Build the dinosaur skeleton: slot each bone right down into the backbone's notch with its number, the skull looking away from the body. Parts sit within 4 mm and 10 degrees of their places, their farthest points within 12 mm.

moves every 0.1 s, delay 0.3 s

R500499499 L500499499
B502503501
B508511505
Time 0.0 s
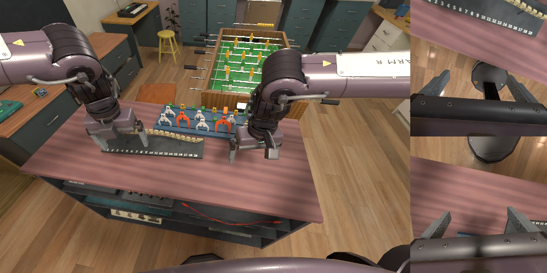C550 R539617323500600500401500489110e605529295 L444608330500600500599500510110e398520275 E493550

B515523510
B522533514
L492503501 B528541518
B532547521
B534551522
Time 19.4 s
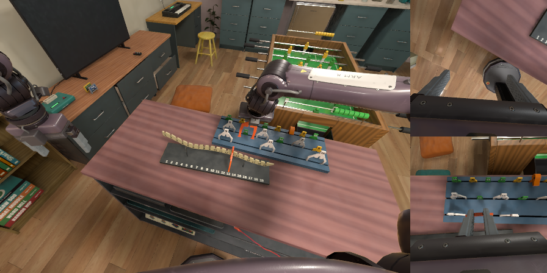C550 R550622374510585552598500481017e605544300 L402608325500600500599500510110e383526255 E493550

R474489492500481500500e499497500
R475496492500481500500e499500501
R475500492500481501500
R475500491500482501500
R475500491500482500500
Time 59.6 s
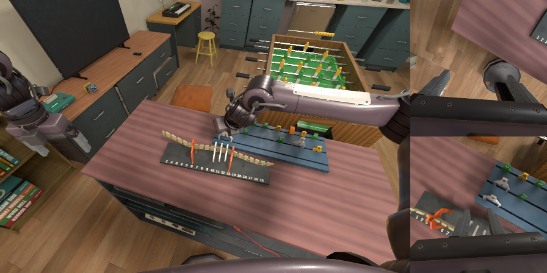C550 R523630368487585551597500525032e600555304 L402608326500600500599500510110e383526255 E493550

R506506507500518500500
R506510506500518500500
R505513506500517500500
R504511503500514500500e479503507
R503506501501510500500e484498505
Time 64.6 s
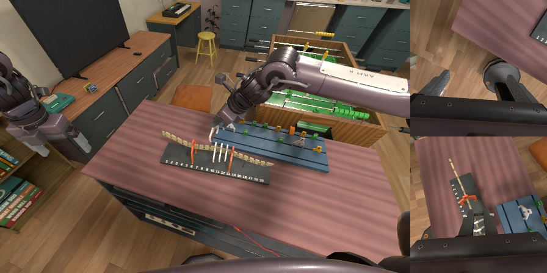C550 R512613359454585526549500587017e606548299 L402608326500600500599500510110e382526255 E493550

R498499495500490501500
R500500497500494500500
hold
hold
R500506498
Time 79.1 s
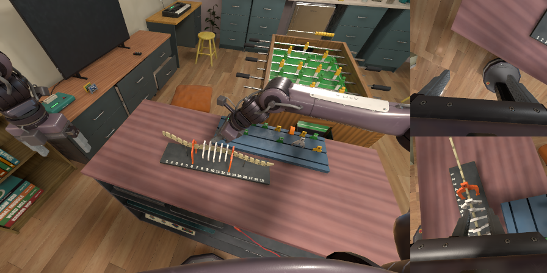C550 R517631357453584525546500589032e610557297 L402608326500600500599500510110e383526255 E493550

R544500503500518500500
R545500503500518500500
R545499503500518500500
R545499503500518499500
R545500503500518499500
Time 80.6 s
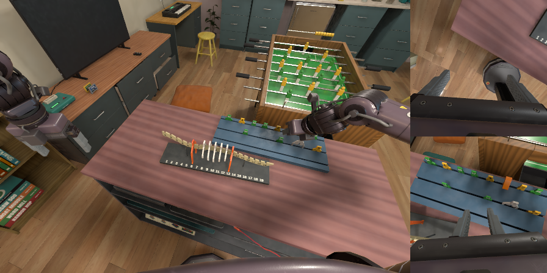C550 R591631363498585553600500504032e631557264 L402608326500600500599500510110e382526255 E493550

R524512501500514499500e499499509
R514507500500509499500
R506501500501505500500
R502501498500502500500
hold
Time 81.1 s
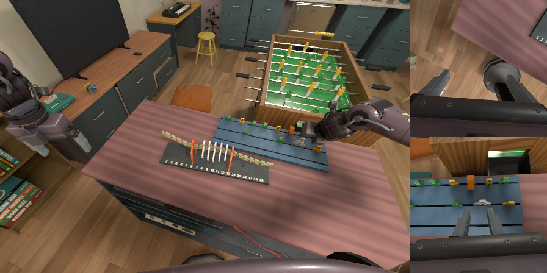C550 R611640365515585551596500472032e630557264 L402608326500600500599500510110e382526255 E493550

hold
R499499499
hold
R498499499
hold
R498499499
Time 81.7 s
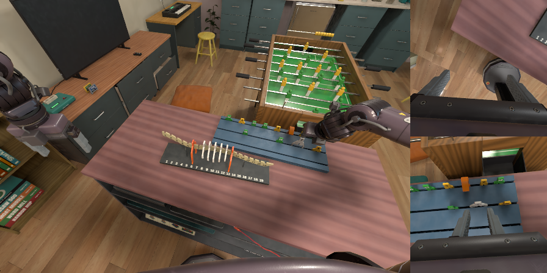C550 R613641365517585550595500468032e630557264 L402609326500600500599500510110e382526255 E493550

hold
hold
hold
R502505503
R503513507
R504520510
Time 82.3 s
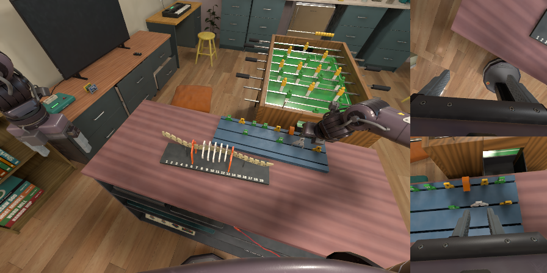C550 R612641365517585550595500468032e630557265 L402609326500600500599500510110e382526255 E493550

R505523513
R504521512
R503516509500499500468
R502509505
R501504501
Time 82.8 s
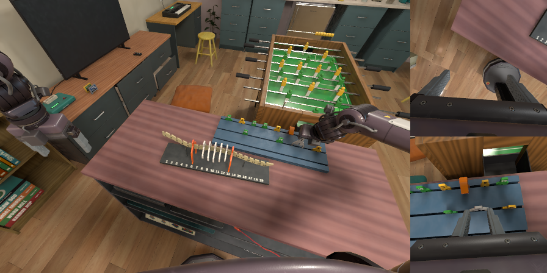C550 R614649370517585550595500468032e628560270 L402609326500600500599500510110e382526255 E493550

hold
hold
hold
hold
hold
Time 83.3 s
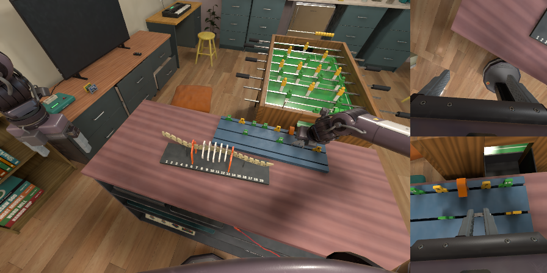C550 R615654373517585550595500469017e626562273 L402609326500600500599500510110e382526255 E493550

R500493499
R500485499
R498472499
R495462498500497500500
R486456496500492500500
R475456495500486500500
R466457495500484500500
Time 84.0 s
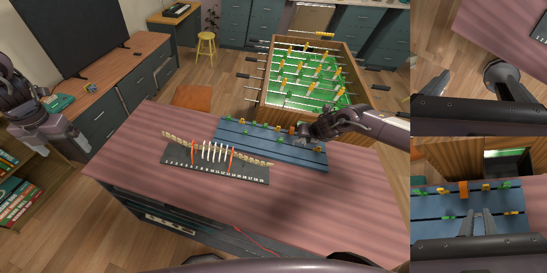C550 R615648373516585550595500469017e627560271 L402609326500600500599500510110e382526255 E493550

R460460494500484500500
R455465494500483500500
R452471493500482500500e497493509 Le502499503
R450481492500481500500
R450490492500481500500
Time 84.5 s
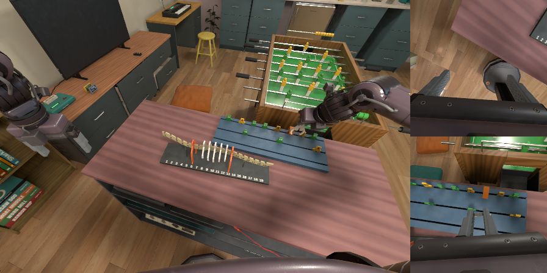C550 R600625371504585553600500493017e629556267 L402609326500600500599500510110e382526256 E493550

R450497492500481501500
R449499492500481501500
R449500492500481500500
R450499492500481500500e487497522
R450499492500481500500e486496523
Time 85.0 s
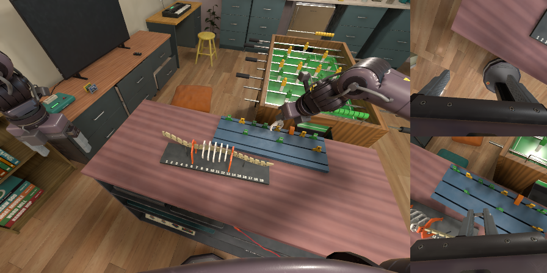C550 R573616368485585551596500528017e628554272 L402608326500600500599500510110e383526255 E493550

R450499492500481500500e484499525
R450500491500481500500e482499525
R451499492500481501500
R451499492500481500500
R450499491500481500500
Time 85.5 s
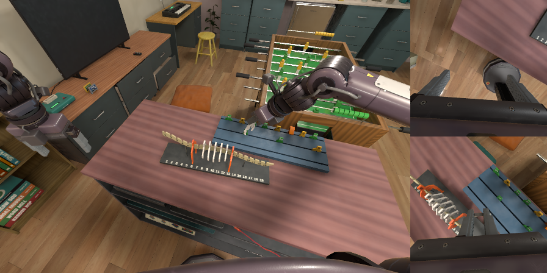C550 R545616364468585542579499561017e621553283 L402608326500600500599500510110e383526255 E493550

R450500491500481500500
R451500492500481501500
R455503492500482501500
R460506492500482500500
R472506494501485500500e477499515
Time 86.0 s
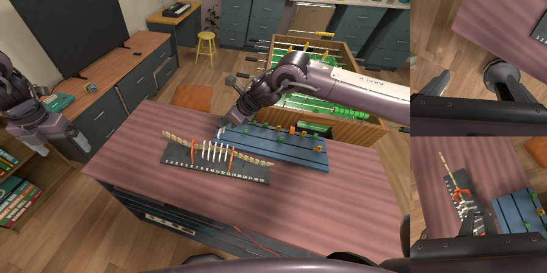C550 R517616360455585527552500586017e609552297 L402608326500600500599500510110e383526255 E493550

R484504496501490501500e485497508
R494501498500495501500e492500505
R500499498500498500500 Le501502504
R502499499
hold
